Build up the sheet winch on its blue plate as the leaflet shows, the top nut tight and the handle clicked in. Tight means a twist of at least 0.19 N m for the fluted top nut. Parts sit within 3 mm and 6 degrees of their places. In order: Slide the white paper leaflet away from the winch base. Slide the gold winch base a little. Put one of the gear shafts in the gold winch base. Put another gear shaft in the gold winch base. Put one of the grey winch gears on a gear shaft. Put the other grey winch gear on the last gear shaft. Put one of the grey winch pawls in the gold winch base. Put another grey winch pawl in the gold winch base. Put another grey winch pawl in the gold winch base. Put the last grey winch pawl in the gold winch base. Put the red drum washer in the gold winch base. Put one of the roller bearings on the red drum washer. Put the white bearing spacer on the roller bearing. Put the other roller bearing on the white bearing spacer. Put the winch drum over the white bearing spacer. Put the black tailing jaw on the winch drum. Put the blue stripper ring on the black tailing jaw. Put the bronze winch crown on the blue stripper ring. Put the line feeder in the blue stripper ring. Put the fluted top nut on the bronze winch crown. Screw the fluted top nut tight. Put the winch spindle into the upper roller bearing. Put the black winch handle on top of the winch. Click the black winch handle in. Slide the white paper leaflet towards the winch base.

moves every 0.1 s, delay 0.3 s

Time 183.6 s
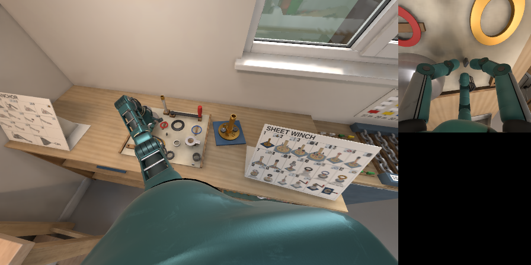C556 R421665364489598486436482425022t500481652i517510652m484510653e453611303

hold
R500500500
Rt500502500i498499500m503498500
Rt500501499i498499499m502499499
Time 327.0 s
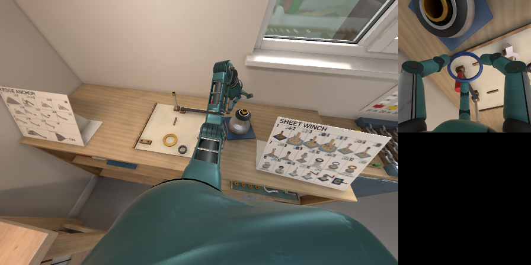C556 R542629384500600502407500463060t500462653i534520652m466519653e513599320

R526514491500511500500
R514519494500506500500
R505520497500503500500i489495497m511495497
R500513499
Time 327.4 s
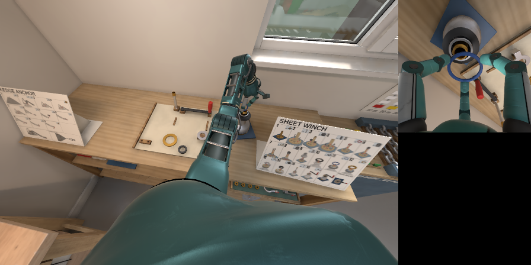C556 R559629381500600500401500485060t500462653i534520652m466519653e521594320

hold
Ri489495497m511495497
R500499500i489495497m511495497
R500500500i489495497m511495497
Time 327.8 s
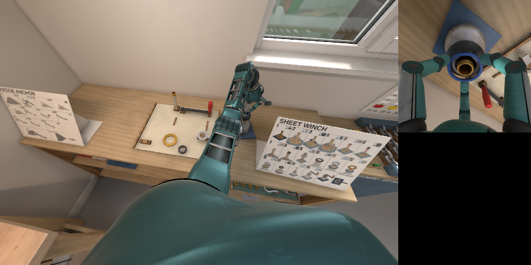C556 R561635379500600500401500489060t500462653i534520652m467519652e521597318

R500502501499500499500i489495497m511495497
R499504501498500498500i489495497m511495497
R498505501i489495497m511495497
R499506500i489495497m511495497
R500508500i489495497m511495497
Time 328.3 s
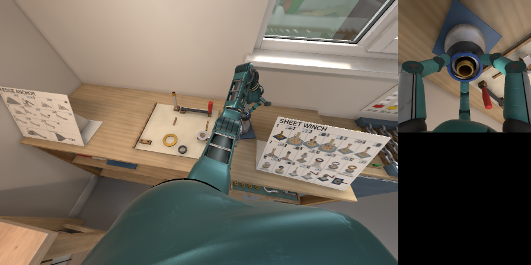C556 R561636380500600500401500489060t500462653i534520652m467519652e521596319

R500508500i489495497m511495497
Ri489495498m511496497
Ri489495497m511496497
Ri489495497m511496497
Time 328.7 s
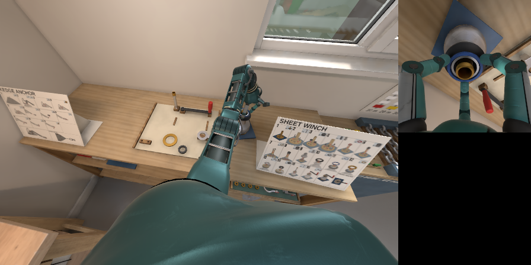C556 R561638380501600499401501489060t500462653i534520652m467519652e520597318

Ri489495497m511496497
Rt500506498i492497498m508497498
Rt500502500i497499500m503499500
Rt500499500i501500500m499500500
Rt500499500
Rt500498500i501501500m499501500
Rt500498500i502501500m498501500
Rt500494500i505503500m495503500
